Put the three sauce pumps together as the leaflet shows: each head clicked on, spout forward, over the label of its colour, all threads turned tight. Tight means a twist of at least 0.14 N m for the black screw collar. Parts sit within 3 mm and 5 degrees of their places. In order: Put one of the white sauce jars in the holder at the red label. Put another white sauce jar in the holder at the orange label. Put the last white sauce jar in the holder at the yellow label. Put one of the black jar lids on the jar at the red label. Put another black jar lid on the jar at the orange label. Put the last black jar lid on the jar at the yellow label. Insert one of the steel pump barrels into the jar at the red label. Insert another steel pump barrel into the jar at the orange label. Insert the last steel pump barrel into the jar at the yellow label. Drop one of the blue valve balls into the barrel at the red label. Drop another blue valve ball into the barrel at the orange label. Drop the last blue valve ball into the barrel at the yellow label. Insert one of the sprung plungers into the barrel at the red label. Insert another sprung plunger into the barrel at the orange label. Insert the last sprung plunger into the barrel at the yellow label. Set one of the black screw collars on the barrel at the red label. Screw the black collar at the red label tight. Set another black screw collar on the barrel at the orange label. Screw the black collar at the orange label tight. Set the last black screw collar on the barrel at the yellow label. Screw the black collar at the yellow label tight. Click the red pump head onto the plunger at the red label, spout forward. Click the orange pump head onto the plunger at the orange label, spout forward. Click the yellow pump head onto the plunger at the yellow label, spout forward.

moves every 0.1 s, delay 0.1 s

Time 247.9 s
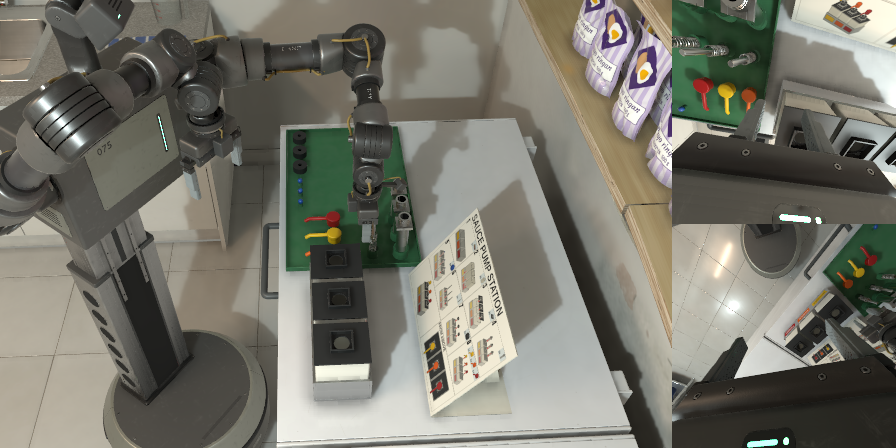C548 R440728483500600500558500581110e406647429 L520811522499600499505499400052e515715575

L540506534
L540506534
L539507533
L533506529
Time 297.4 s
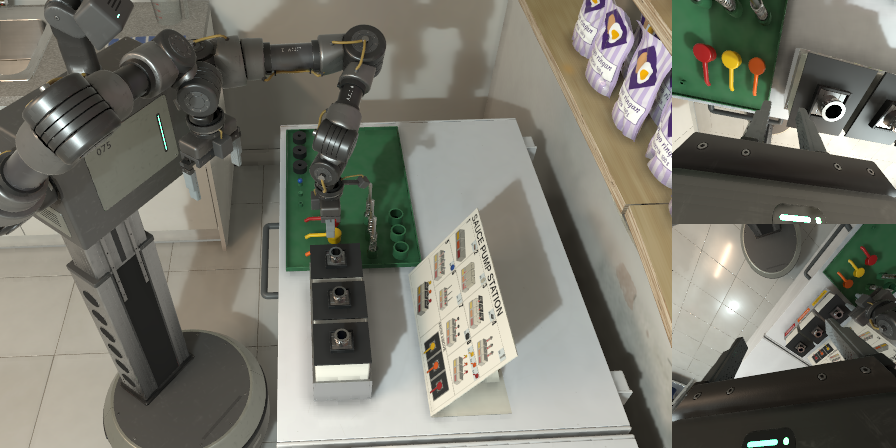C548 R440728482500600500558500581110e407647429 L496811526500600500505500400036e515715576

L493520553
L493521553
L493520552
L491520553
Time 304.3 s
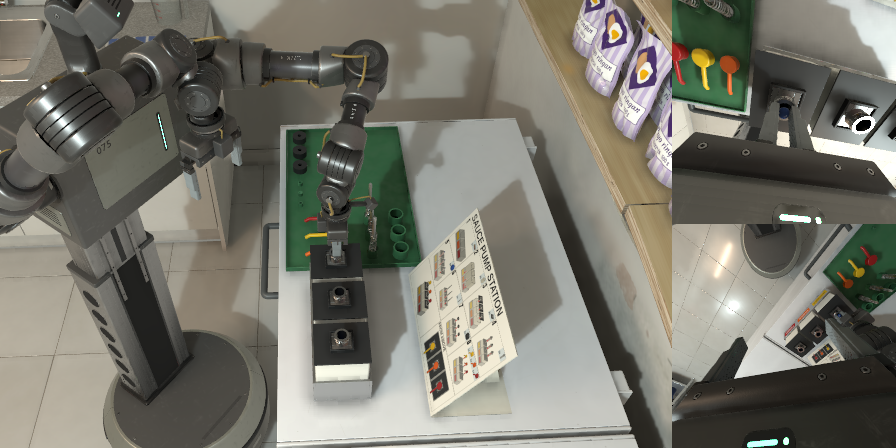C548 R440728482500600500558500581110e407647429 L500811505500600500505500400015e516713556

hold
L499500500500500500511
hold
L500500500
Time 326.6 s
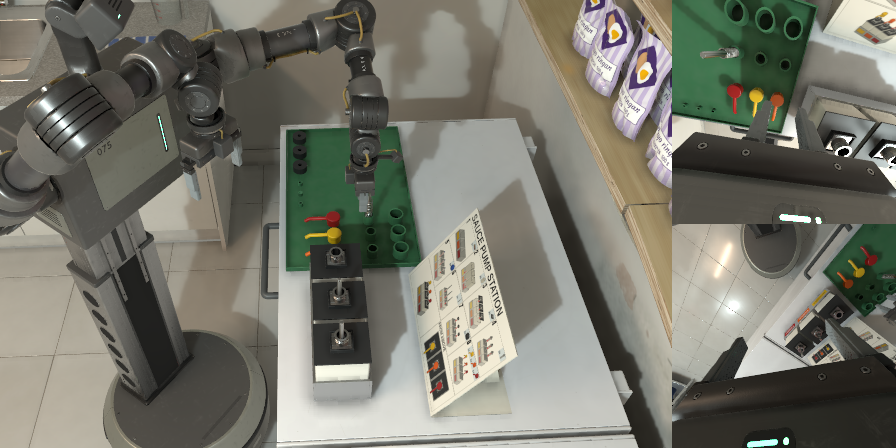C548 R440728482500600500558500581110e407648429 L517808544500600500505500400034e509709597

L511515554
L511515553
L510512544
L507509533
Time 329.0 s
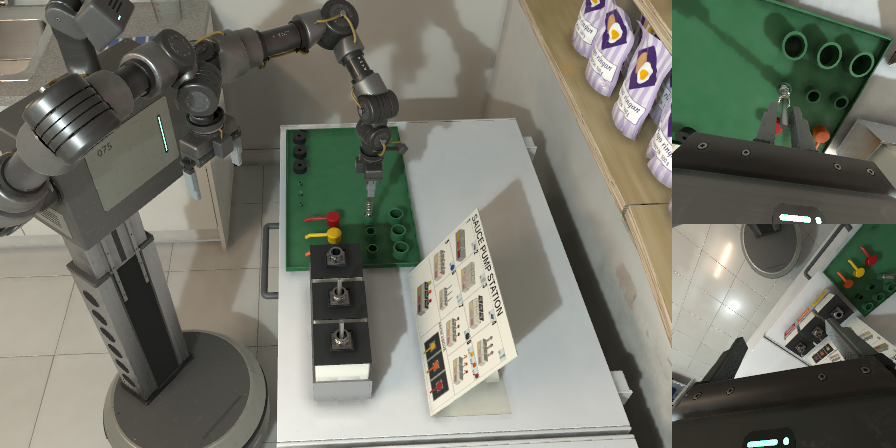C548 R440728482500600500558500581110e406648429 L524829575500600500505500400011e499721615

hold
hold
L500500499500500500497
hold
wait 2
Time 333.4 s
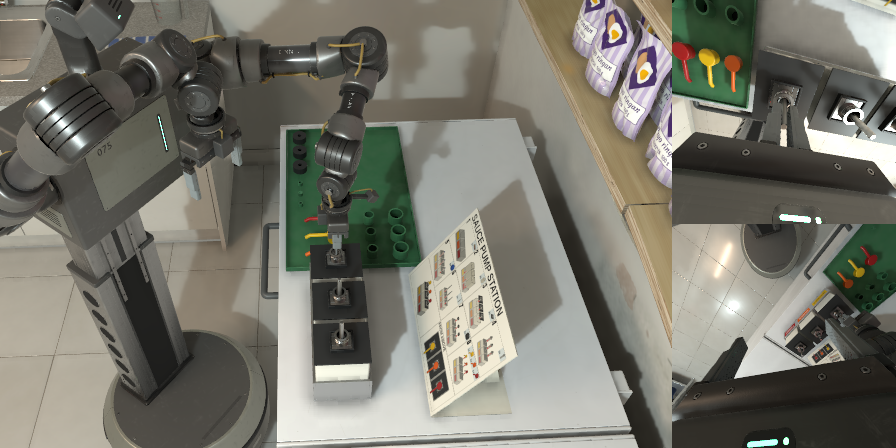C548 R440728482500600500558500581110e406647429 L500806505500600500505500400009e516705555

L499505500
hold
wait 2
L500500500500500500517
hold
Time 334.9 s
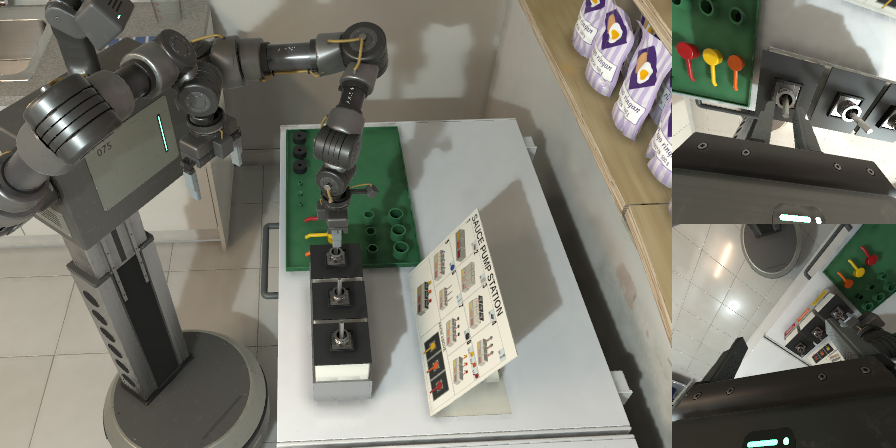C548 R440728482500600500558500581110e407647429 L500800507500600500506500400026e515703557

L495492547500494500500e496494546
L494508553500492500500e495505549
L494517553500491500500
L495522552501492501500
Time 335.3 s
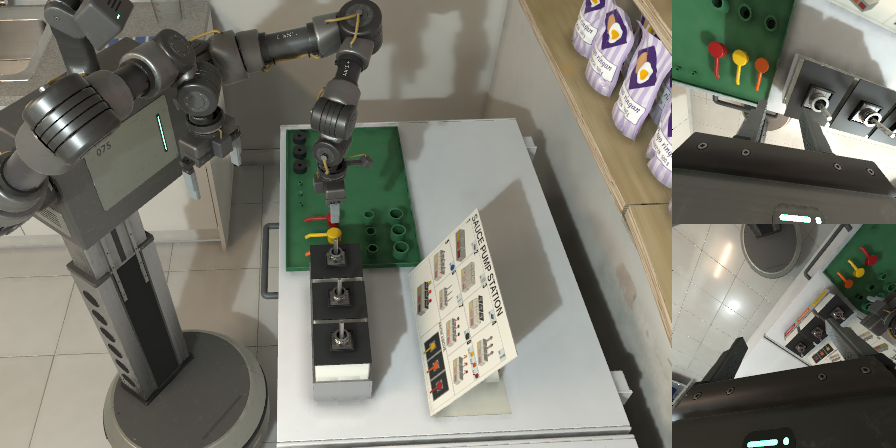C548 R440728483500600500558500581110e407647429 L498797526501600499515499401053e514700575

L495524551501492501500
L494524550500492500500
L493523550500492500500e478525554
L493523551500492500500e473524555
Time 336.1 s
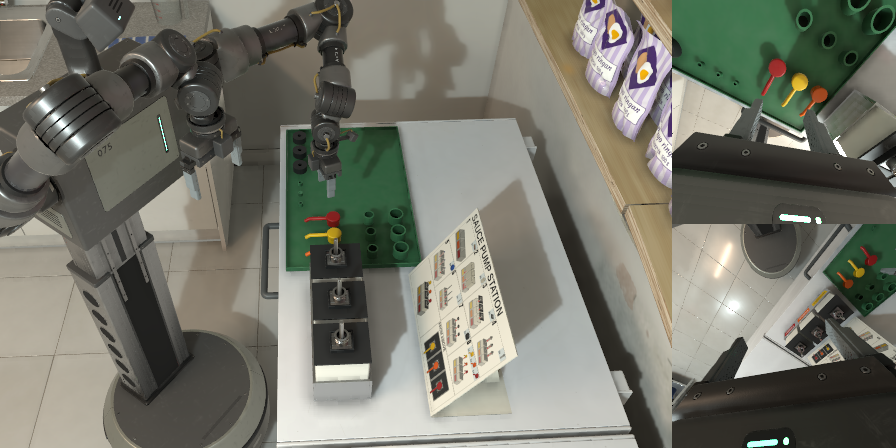C548 R440728483500600500558500581110e406648429 L493817569500600500537499407058e496718620

L487524549500492500500e459504538
L486524550500492500500e461500534
L484523549500492500500e466495527
L483523548500492500500
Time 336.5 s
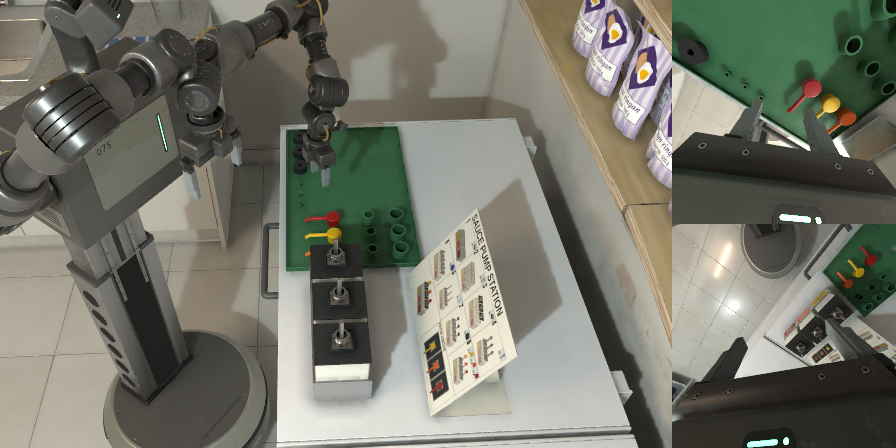C548 R440728482500600500558500581110e407647429 L488827589500600500548500412058e480720636

L482523548500492500500
L481523546500492499500e483490511
L480523547500492500500e491489506
L480523548500492500500e497492501
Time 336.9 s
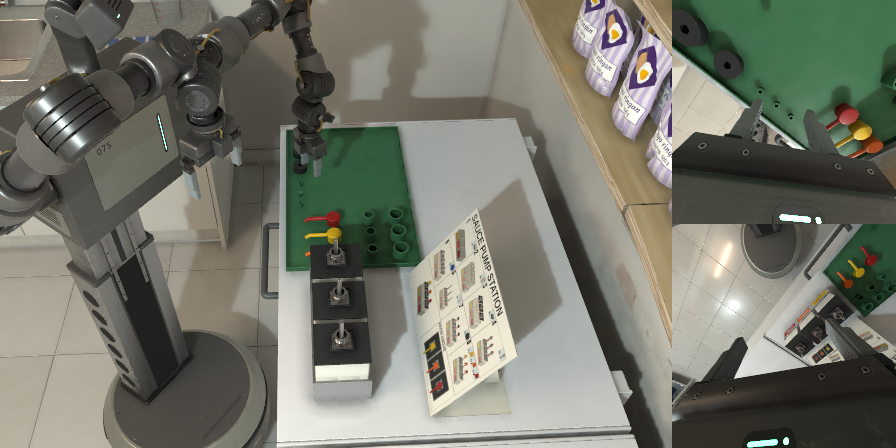C548 R440728482500600500558500581110e407647429 L480837609500600500558500418058e469717643

Re500500501 L482523547500492499500e505496497
L483521543500492500500e509502494
L487516533500494500500e509504495
L491510521500496500500e506505497
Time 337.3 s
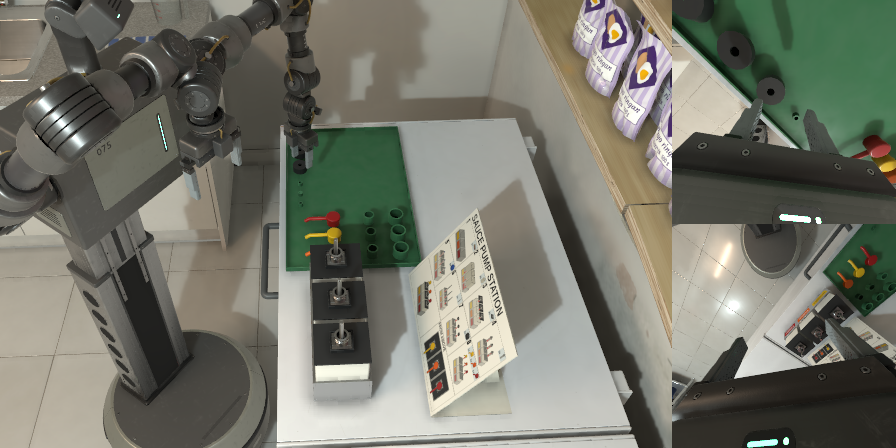C548 R440728482500600500558500581110e407647429 L473846628500600500567500425058e470715642

L495504509e503503499
Le501501500
hold
hold
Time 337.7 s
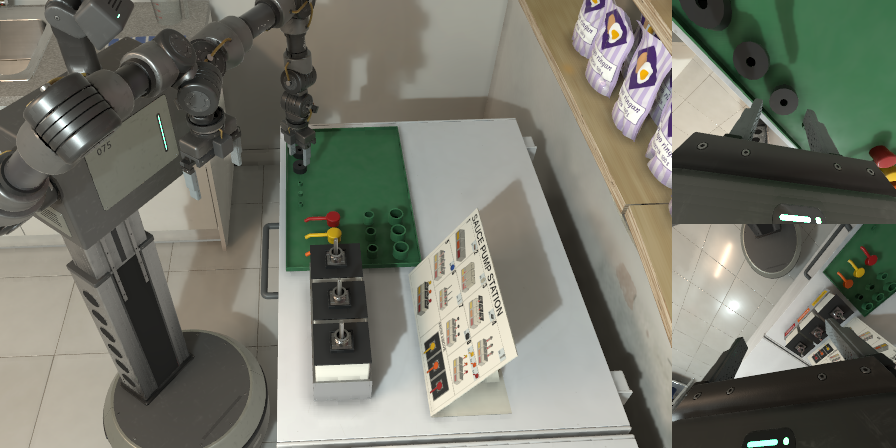C548 R440728482500600500558500581110e407647429 L472848631500600500568500427058e472716641

L500507500
L500513500
L500514500
L500511500
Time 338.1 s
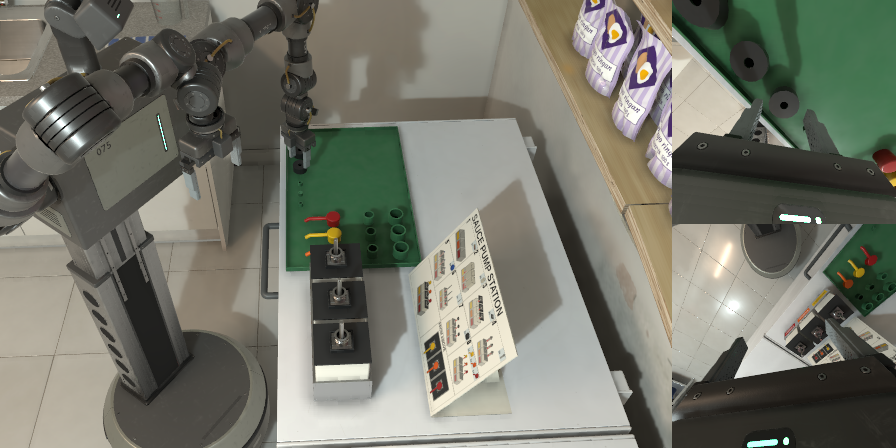C548 R440728482500600500558500581110e407647429 L472851632500600500568500427058e473718640

L500511500
L500512499
L500512500
L499511500
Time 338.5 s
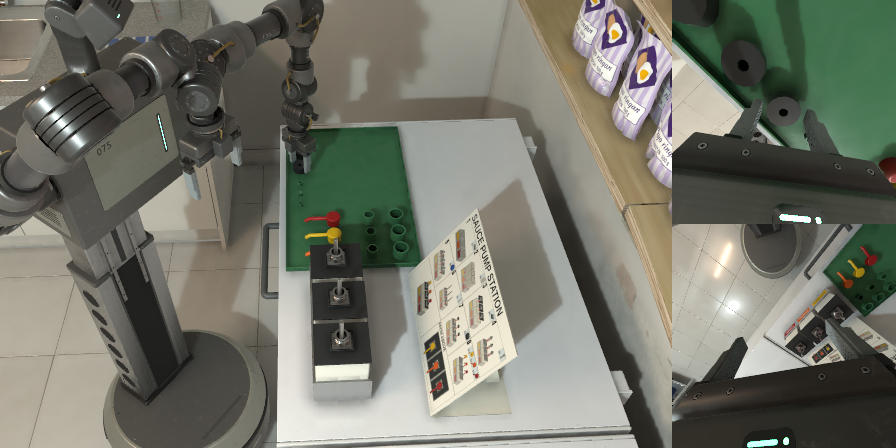C548 R440728482500600500558500581110e407647429 L472856631500600500568500427058e477723638

L499507500
hold
hold
L500499500500500499482
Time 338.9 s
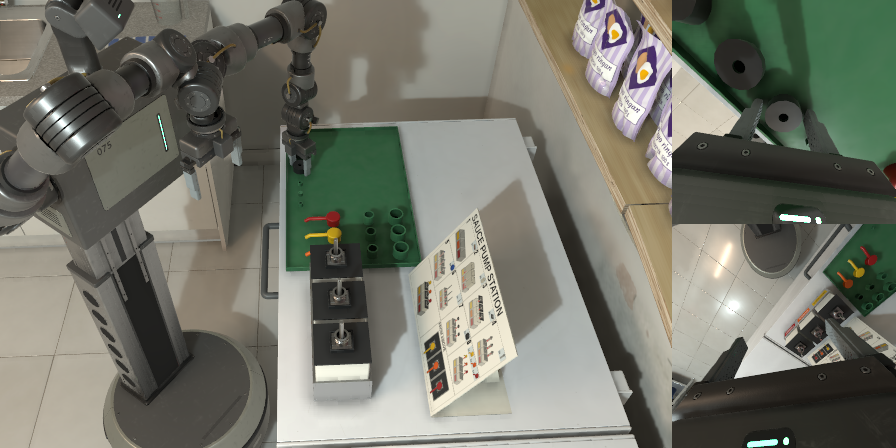C548 R440728482500600500558500581110e407647429 L472859631500600500568500427058e478727636

hold
hold
hold
hold
L500500500500500500494
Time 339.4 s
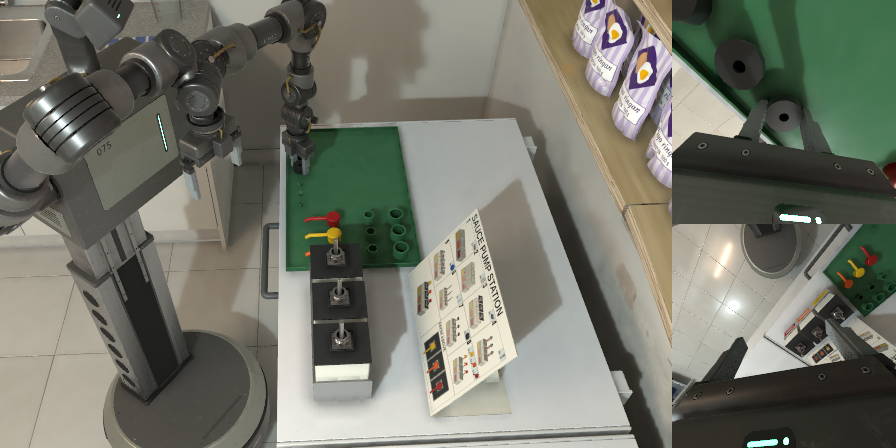C548 R440728482500600500558500581110e407647429 L472859632501600500568499427045e478726636

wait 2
L500488498
L502475494500499500500
L509467480500495500500
L516466465500491501500
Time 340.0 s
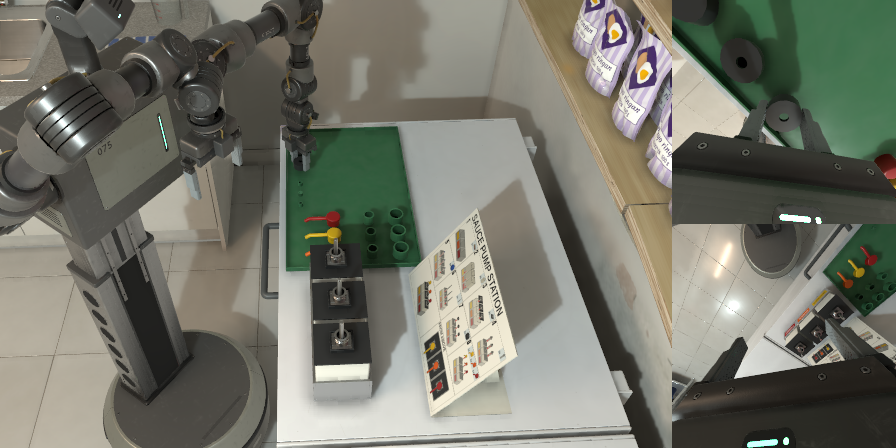C548 R440728483500600500558500581110e407647429 L472852630501600500569500428045e476722638

L521468455500488501500
L523473453500486500500
L525475451500485500500
L525476451500485500500
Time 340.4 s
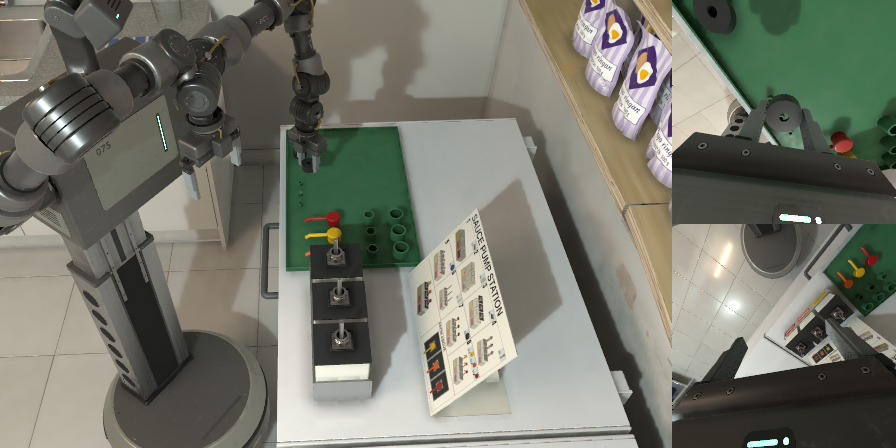C548 R440728482500600500558500581110e407647429 L481840612501600500581500441045e472715641

L524476450500485500500
L522477451500485500500
L521476450500485501500
L520476449500484501500
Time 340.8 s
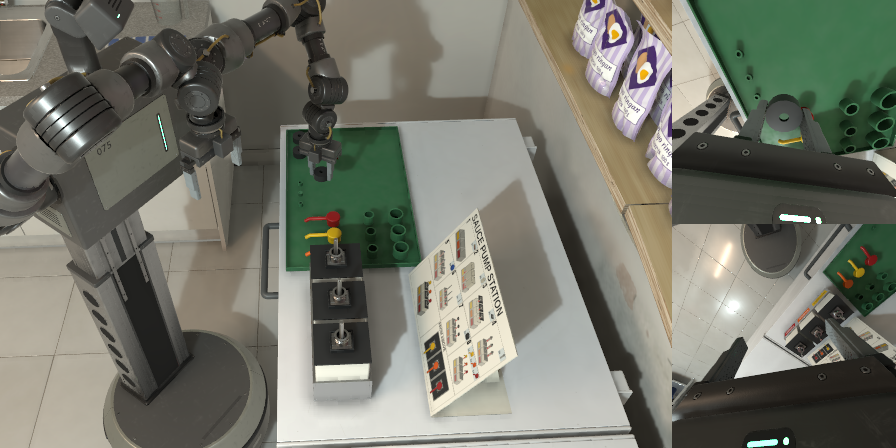C548 R440728483500600500558500581110e407647429 L490830591501600500592499460045e478718637

L518476448500484500500
L514477449501485500500
L512476448501485500500
L509476447500484500500e535506457
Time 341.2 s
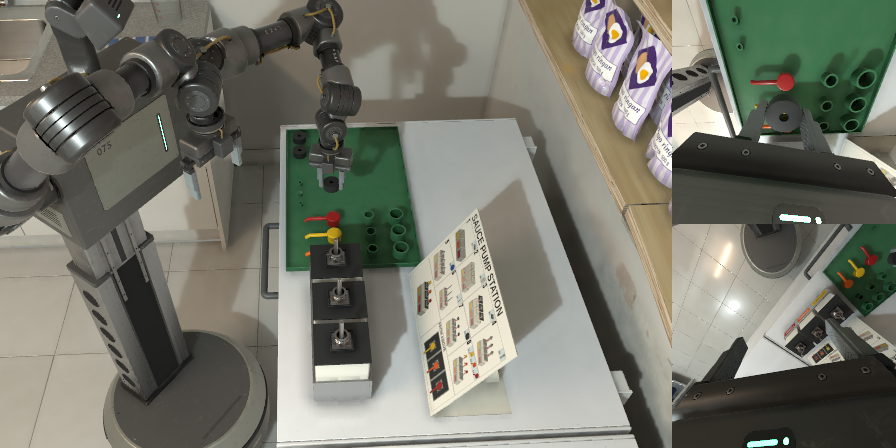C548 R440728482500600500558500581110e407647429 L497820570500600500598500481045e490725626

L506476446500484500500e535498454
L504476445500485500500e535489449
L502476445500485501500e533479443
L502476446500485501500e529471442
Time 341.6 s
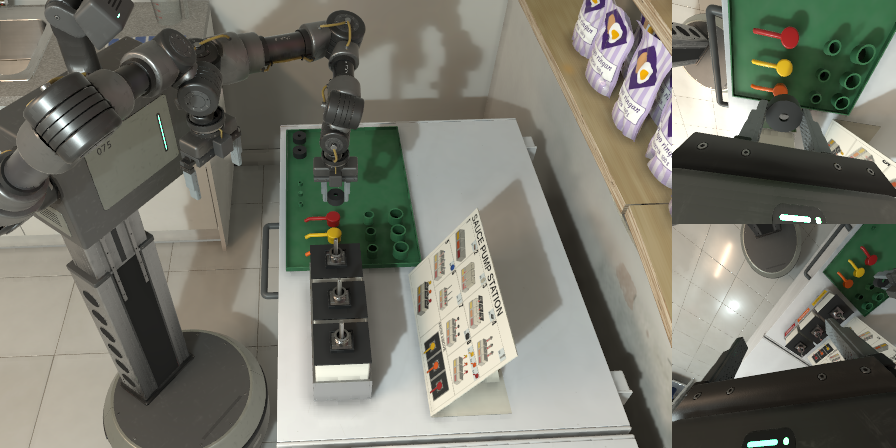C548 R440728482500600500558500581110e407647429 L500810547500600500600500503045e504724607

L502476446500484500500e524465442
L501476446500484500500e517464439
L501479445500484500500e512461439
L501483444500484500500e507467440
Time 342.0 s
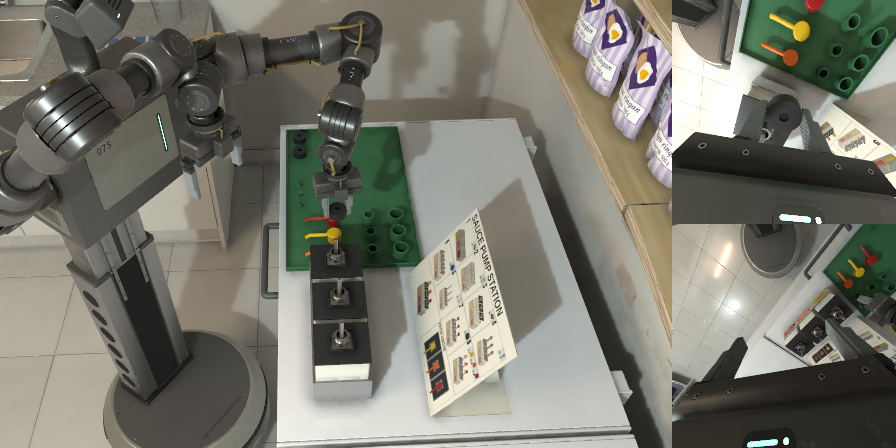C548 R440728482500600500558500581110e407647429 L500800525500600501597500525045e514711582

L502488442499484500500e502479441
L502494441499484500500
L502497441499484500500
L502499441499483500500
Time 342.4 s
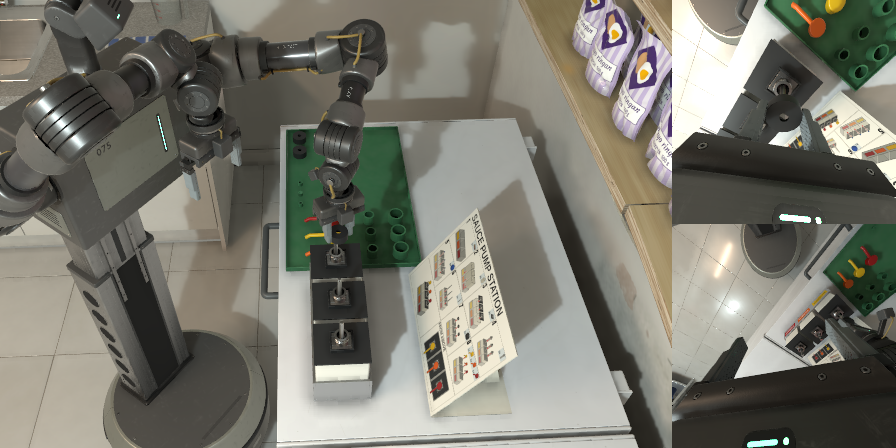C548 R440728482500600500558500581110e407647429 L501796501500600501589500547045e515701557

L502500441500483500500
L502500441500484500500
L502500440499484500500e484502446
L501500441499483499500e481504447
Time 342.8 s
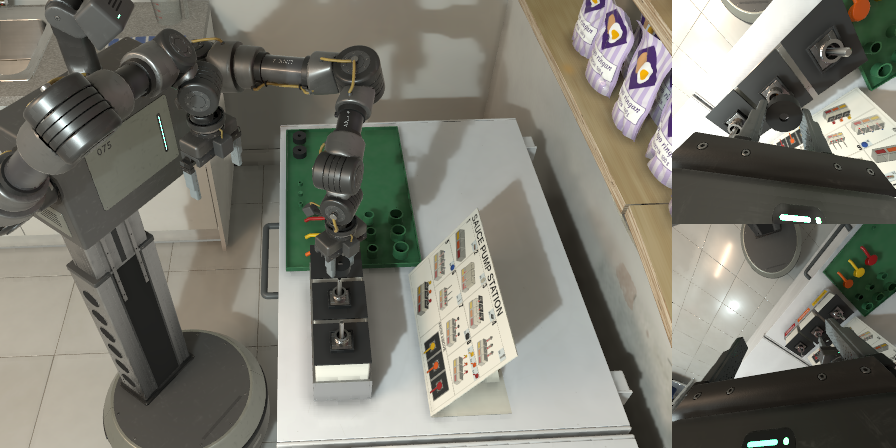C548 R440728482500600500558500581110e407647429 L502796477499600501575500566045e512703534

L502500441500483499500e477507446
L502500443500484500500e474508448
L502499452499487500500
L501500464499490499500
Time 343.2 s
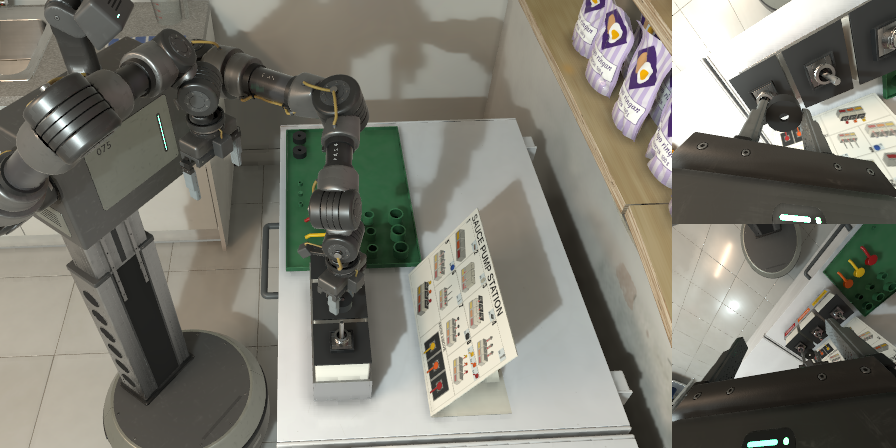C548 R440728482500600500558500581110e407647429 L502796452499600501557500582045e502706512

L501500481
L501500494500498499500
hold
hold
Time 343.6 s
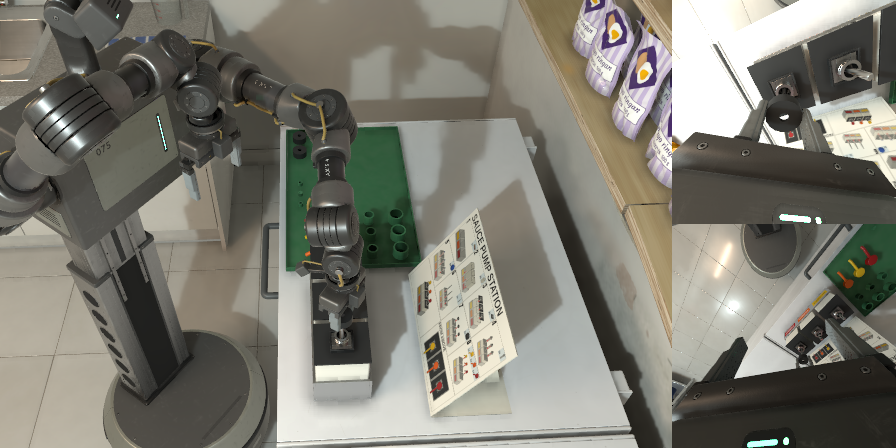C548 R440728482500600500558500581110e407647429 L502796445500600500551500586045e496707502

hold
hold
L499507500
L499515500
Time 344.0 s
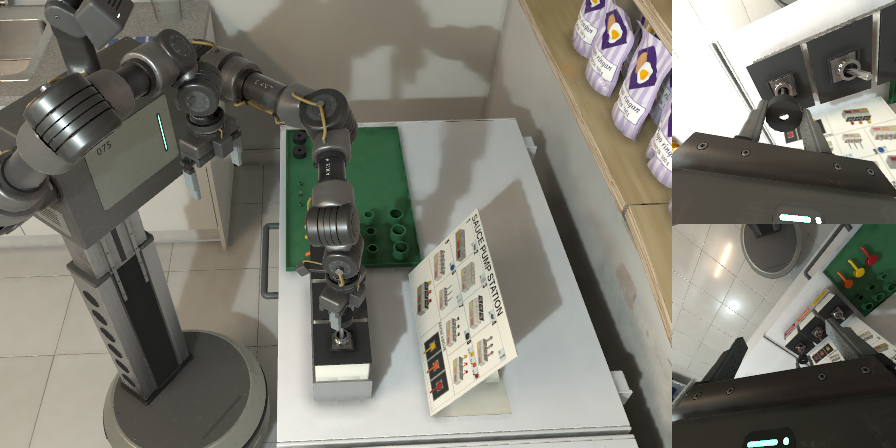C548 R440728482500600500558500581110e407647429 L503796445500600500551500586045e496707502

L499519501
L500517500
L500516500
L499516500
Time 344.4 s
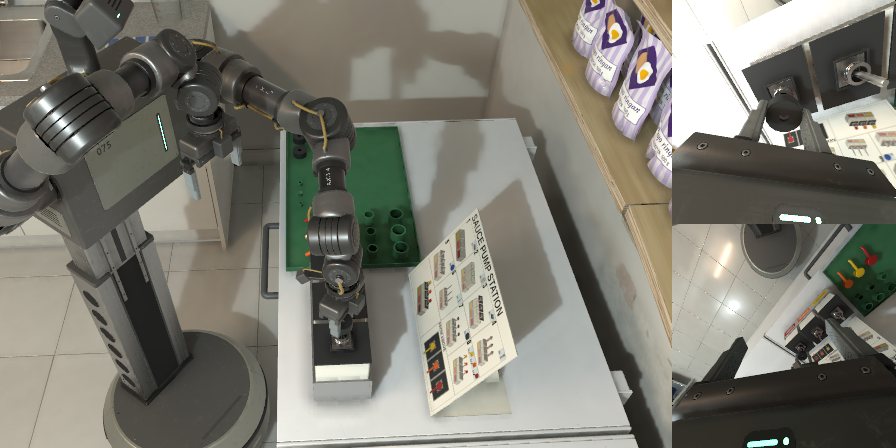C548 R440728482500600500558500581110e407647429 L502803445500600500551500586045e496712502

L499516500
L500516500
L500513500500504500500
L500509500500508500500
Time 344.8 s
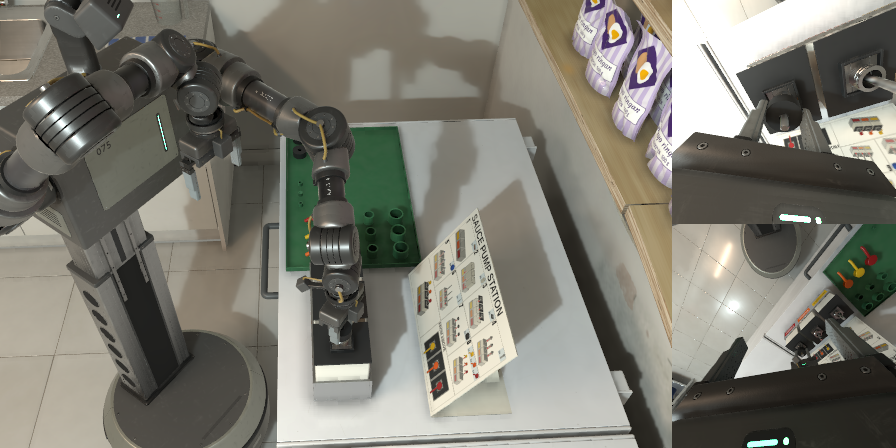C548 R440728482500600500558500581110e407647429 L502810445500600500552500586045e495717501

L500506500500513500500
L500505500500516500500
L500503500500512500500
hold
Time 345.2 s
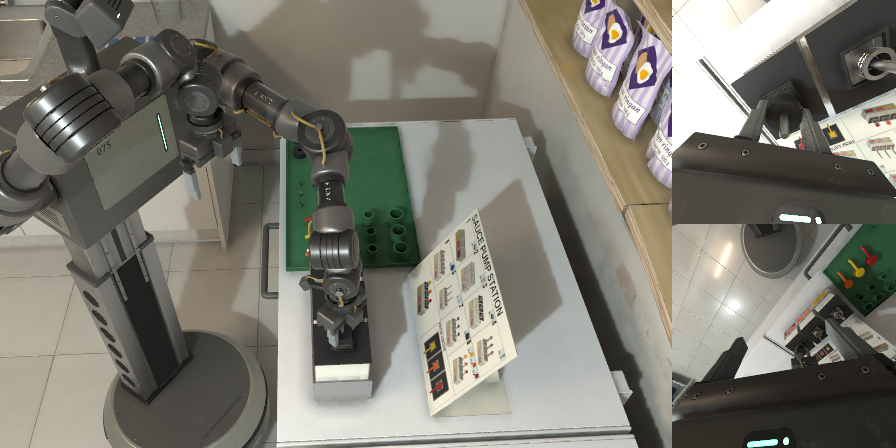C548 R440728482500600500558500581110e407647429 L502813445500600501567500574045e494718500

hold
hold
L500500500499521500500e500491500
L500501500500543500500
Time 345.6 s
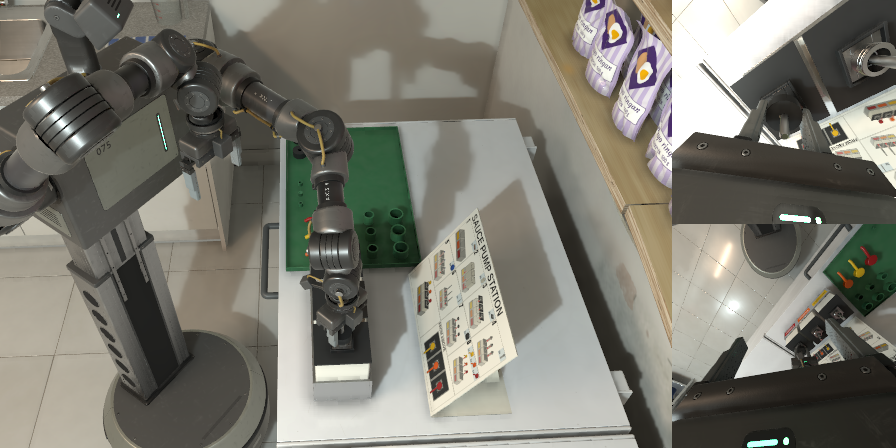C548 R440728482500600500558500581110e407647429 L502813445500600501570500572045e494718500

L500501500500554500500
L500501500500554500500
L500501500500555500500
L500501500500555500500e499496499
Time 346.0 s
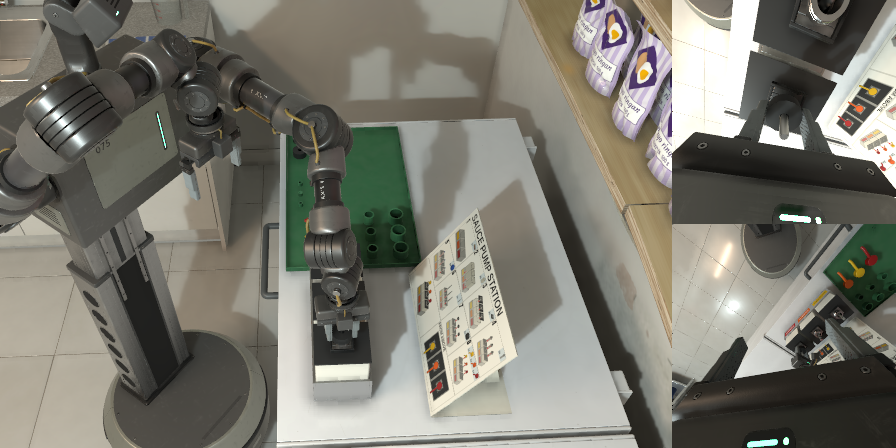C548 R440728482500600500558500581110e407647429 L502813445500600500600500505045e493713499

L500501500500555500500e501504502
L500501500500554500500e503503502
L500501500500554500500e501501501
L500501500500555500500e500499500
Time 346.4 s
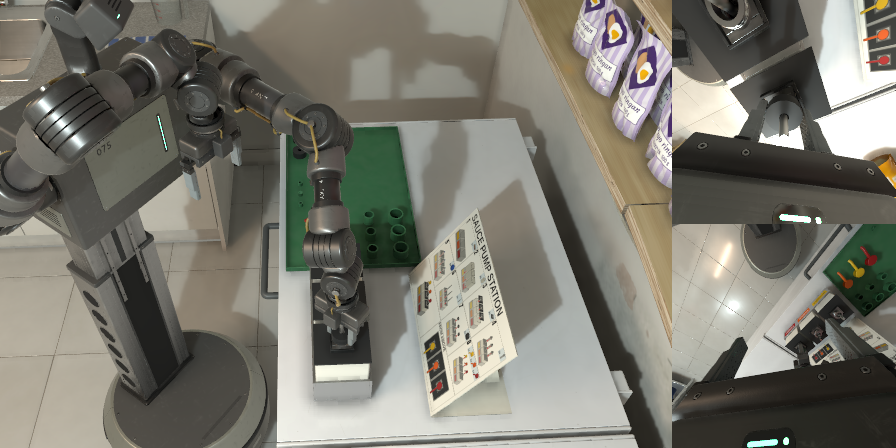C548 R440728482500600500558500581110e407647429 L502813445501600500574500433045e493712499

L500501500500554500500e501501501
L500501500501554500500e500503499
L500501500501555500500
L500501500500555500500e500499500
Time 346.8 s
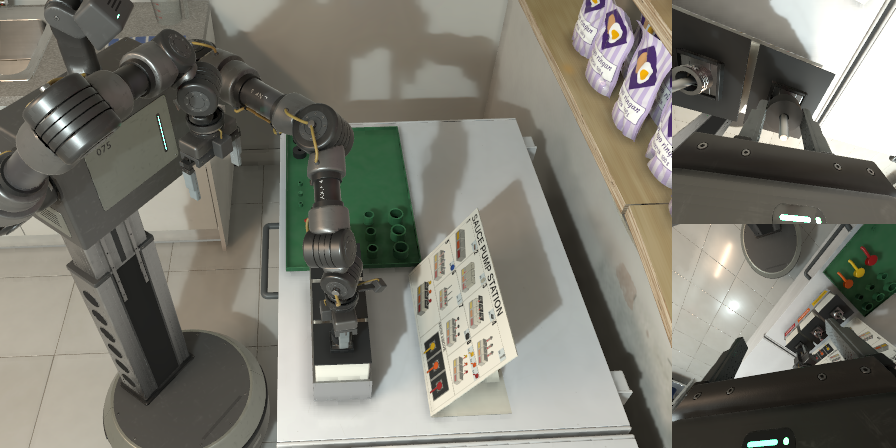C548 R440728482500600500558500581110e407647429 L502813445500600500505500400045e493713499

L500501500500554500500e501502501
L500501500500554500500e502502501
L500501500500554500500e499501500
L500501500500555499500e500500500
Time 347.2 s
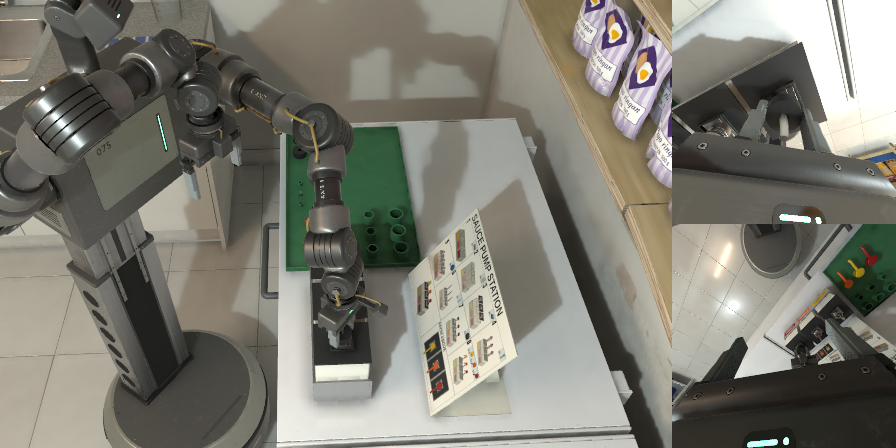C548 R440728482500600500558500581110e407647429 L502813445500600499434499425045e493712499

L500501500500555499500e500501500
L500501500500555499500e499500500
L500501500500554500500e499501500
L500501500500555500500e498500499
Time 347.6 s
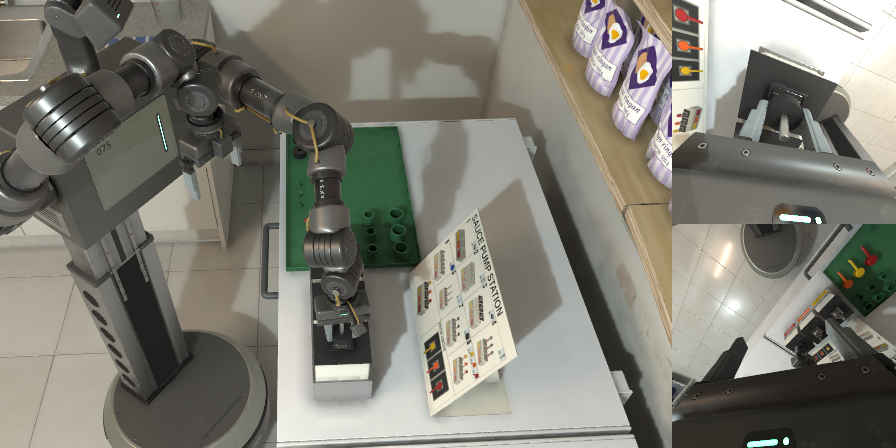C548 R440728482500600500558500581110e407647429 L502813445500600499400500494045e493712499

L500501500500555500500e499501499
L500501500500555499500e501501500
L500501500500554499500e500502500
L500501500500554500500e499500499
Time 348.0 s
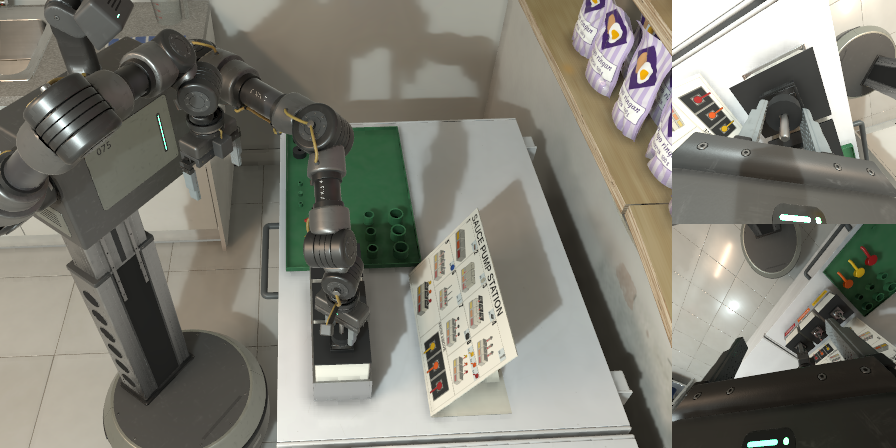C548 R440728482500600500558500581110e407647429 L502813445500600500425500566045e493712499

L500501500500554500500
L500501500500551500500
L500501500500534499500
hold
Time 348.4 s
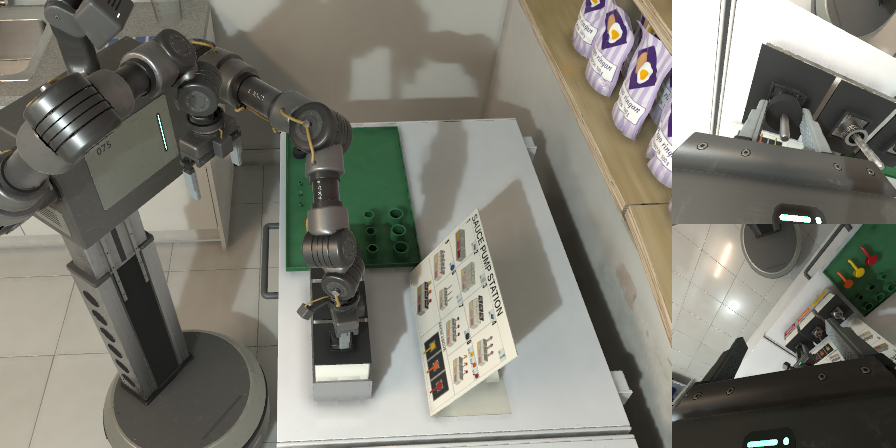C548 R440728482500600500558500581110e407647429 L502813445499600500488500599045e492710498

hold
hold
L500500500500500500500
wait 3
L500500500500500500510
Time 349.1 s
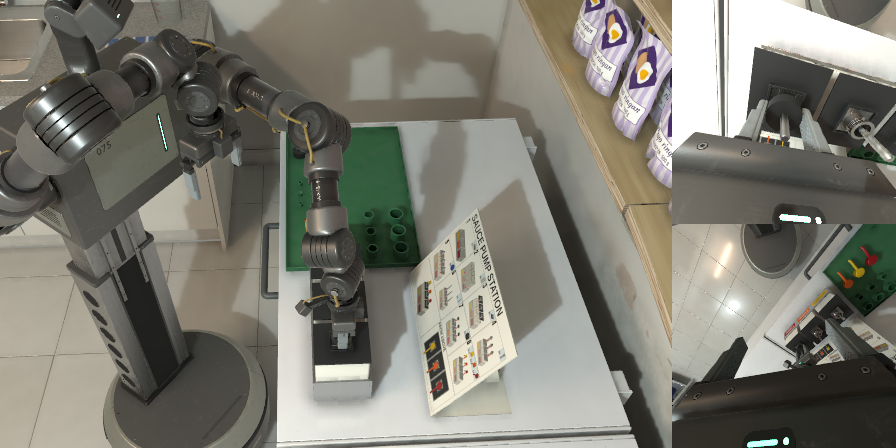C548 R440728482500600500558500581110e407647429 L502813445500600501493499600045e492709497

L500500500500500500509
hold
hold
L500500500499492500500
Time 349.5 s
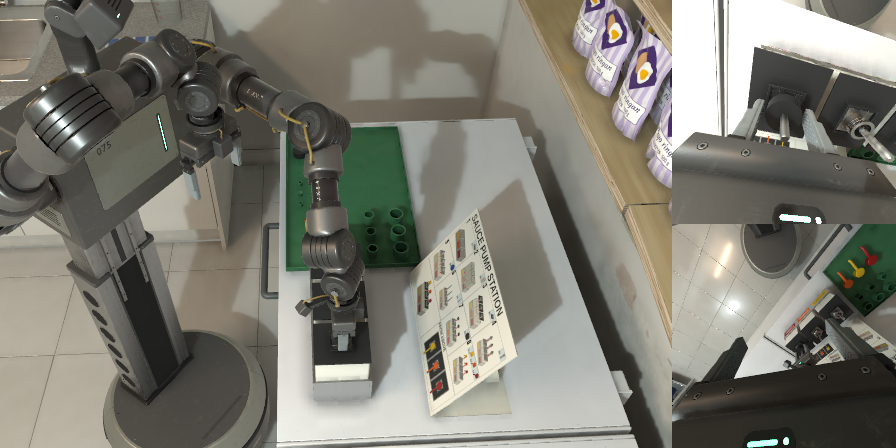C548 R440728482500600500558500581110e407647429 L502813445500600501493499600054e491709497

L500500500499472500500
L500500500500454500500
L500500500500446500500
L500500500500446500500
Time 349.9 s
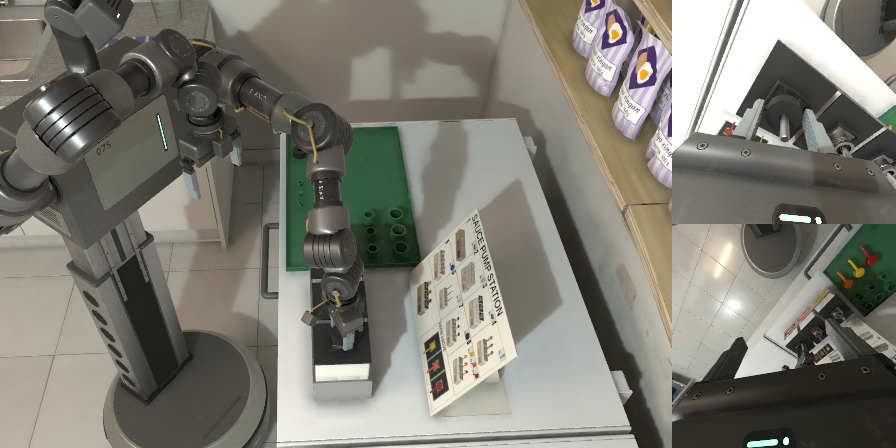C548 R440728482500600500558500581110e407647429 L502813445500600500451500587054e493712498

L500501499500446500500
L500500500500446500500
L499500500500446500500
L500500500500445500500
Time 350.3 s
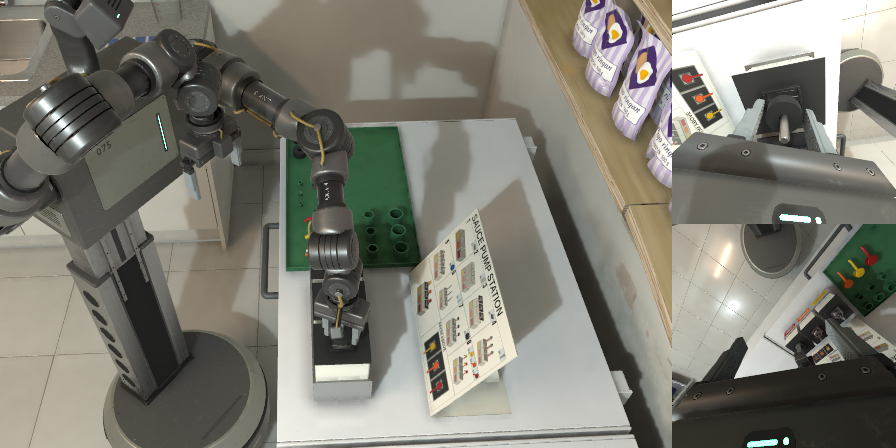C548 R440728482500600500558500581110e407647429 L502813445500600500404500527054e494717500

L499501500500446500500
L500500500500446500500e500505502
L500500500500446500500e500500500
L500499500500445500500e500499501
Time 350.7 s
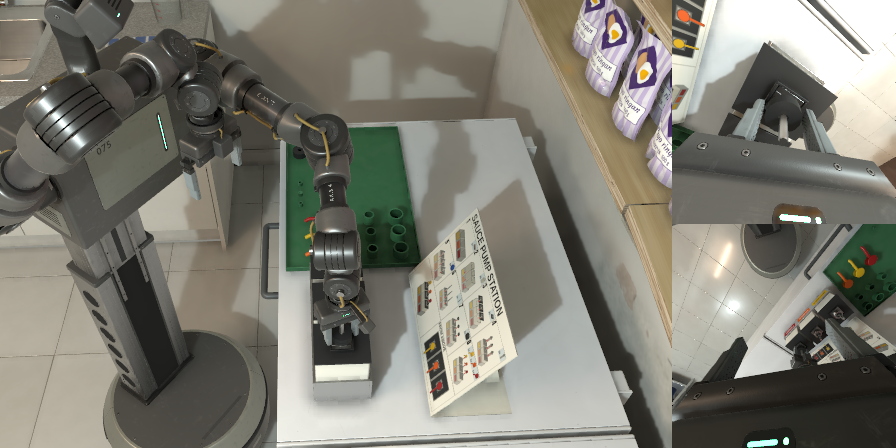C548 R440728482500600500558500581110e407647429 L502814445500600500412500452054e495722501

L499500500500446500500e500500499
L500499500500446500500e500499498
L500500500500446500500e500500498
L500499500500446500500e500500499
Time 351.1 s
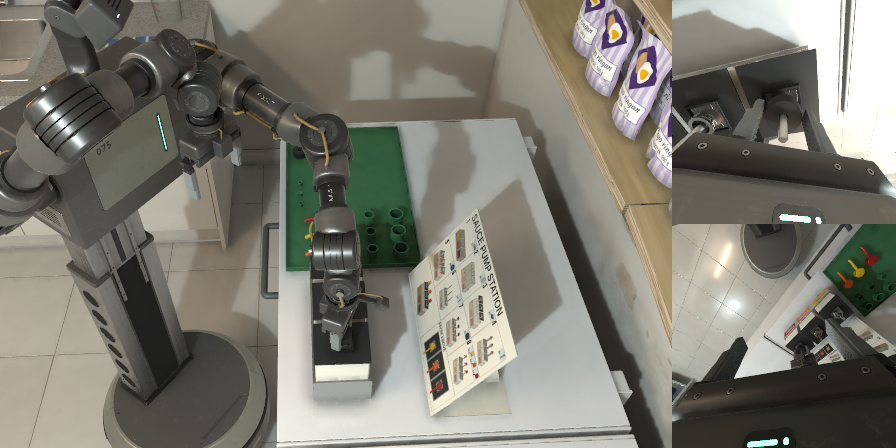C548 R440728482500600500558500581110e407647429 L502814445500600500471500404054e495721501

L500500500500446500500e499498500
L500500500500446500500
L499500500500446500500e500501498
L500500501500446500500e500498500
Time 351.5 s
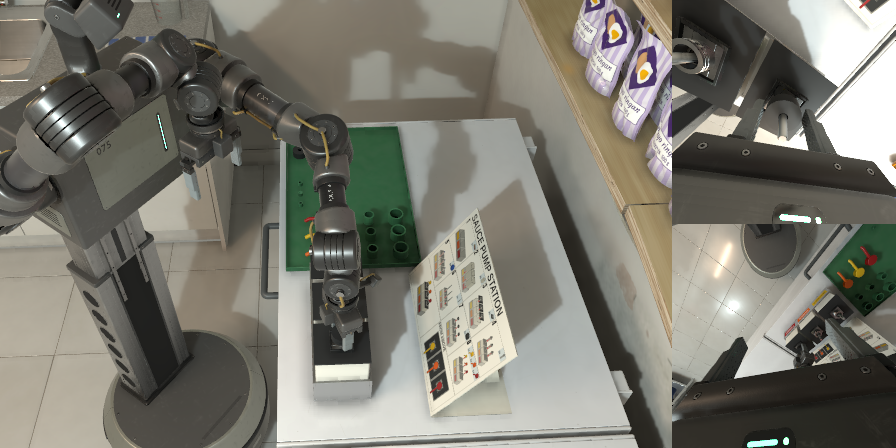C548 R440728482500600500558500581110e407647429 L502814445500600500547500412054e495722501

L500499500500446500500e500499498
L500500500500446500500e499499499
L499501500500445500500e499499499
L500499500500453500500
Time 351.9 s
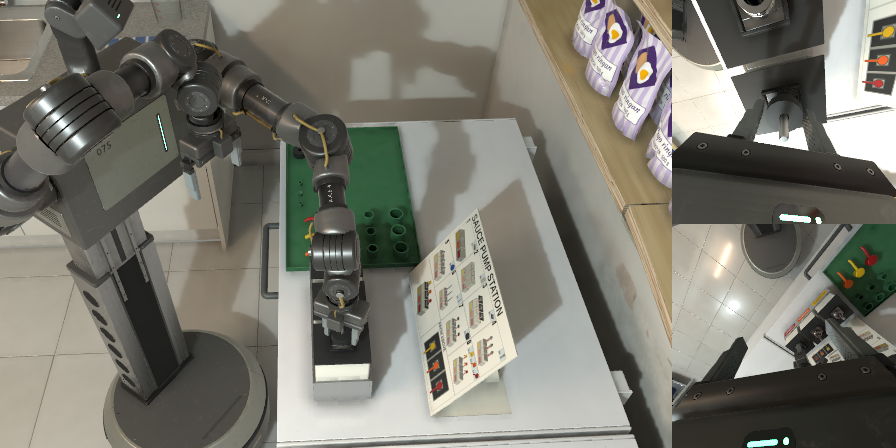C548 R440728482500600500558500581110e407647429 L502814445500600500595500470054e495721501

L499500500500474500500
L500500501500491500500
hold
L500500500500500500486
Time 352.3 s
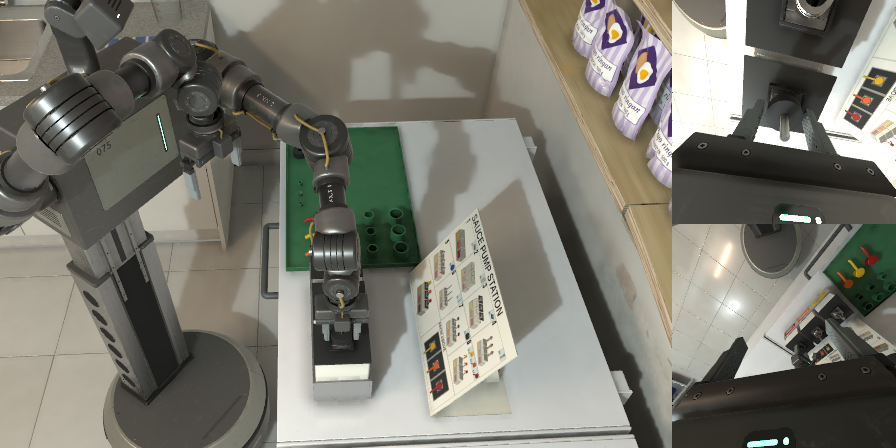C548 R440728482500600500558500581110e407647429 L502813445500600500600500503054e495722501

hold
hold
hold
hold
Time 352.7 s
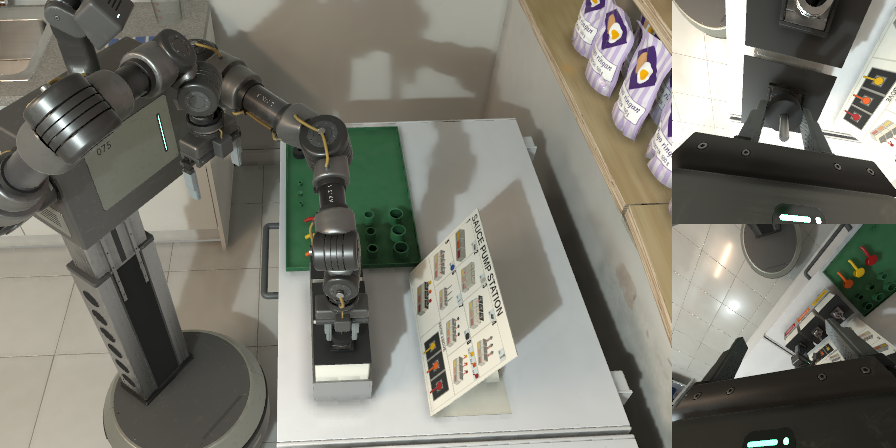C548 R440728482500600500558500581110e407647429 L502814445500600500600500503045e495722501

hold
L500500500500509500494
L500500500500530500500
L500500500500548500500e499487497
L500500500500555500500
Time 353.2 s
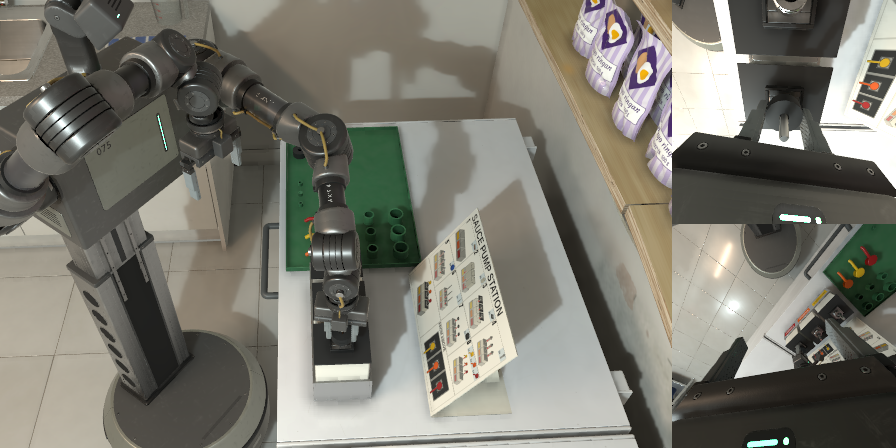C548 R440728482500600500558500581110e407647429 L502814445500600500597500476045e495721501

L500500500500557500500
L500500500500557500500
L500500500500557500500
L500500500500556500500
